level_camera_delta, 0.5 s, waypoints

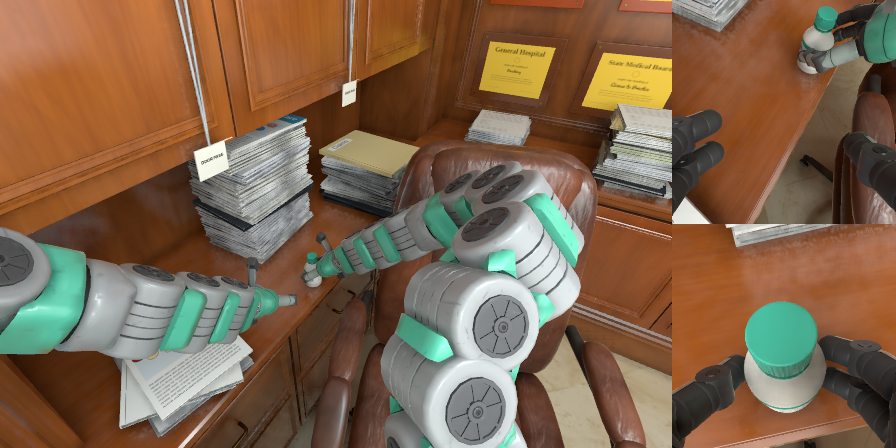R -64 697 714, -52 71 48, 67 0 74, 44, tips 0 -31 145, 12 30 146, -12 31 146. L -143 599 528, 13 69 71, 99 -7 -11, 79, tips 0 49 146, 12 -48 147, -12 -48 147. Camera 1506, 0 60 80, 100 0 0

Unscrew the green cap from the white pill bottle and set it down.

R502463498488508491506t500496500i500503500m500502500 L555548581524492505501t500499500i500500500m500500500
